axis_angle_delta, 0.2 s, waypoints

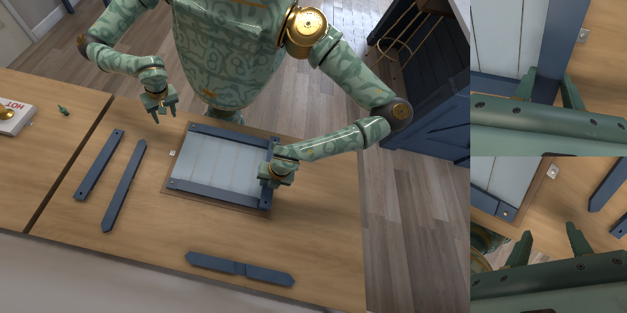R 304 -99 128, 1 0 -100, 87 -50 1, 56. L 329 351 71, 0 1 -100, -26 96 0, 39. Base. Camera 654 300 794, -45 -13 -89, -46 88 10

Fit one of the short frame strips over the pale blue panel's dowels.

right position: 0.0 0.0 0.0
left position: -0.2 -0.2 -1.1; rotation: -0.61 0.74 -0.27 0.3; gripper: 2.4
base: 0.0 0.0 0.0
